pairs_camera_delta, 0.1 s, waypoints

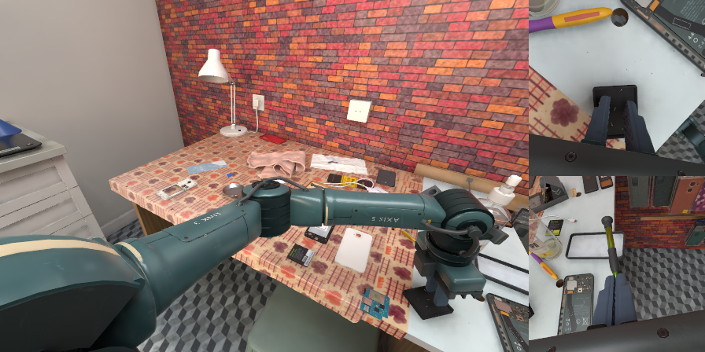R 569 201 288, 26 28 92, 93 19 -32, 1. L 346 235 438, 22 85 48, -8 51 -86, 18. Base. Head 35 30. Camera 455, 0 -86 -51

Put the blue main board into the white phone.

R: position x=+0 y=+0 z=+0 rotation rx=+0.1 ry=-0.1 rz=+0.0 grip=-1 | L: position x=-10 y=-9 z=-2 rotation rx=-1.5 ry=+3.9 rz=-0.6 | base forward=+0 left=-1 turn_left=+0.0 | head pan=-0.3 tilt=-0.1
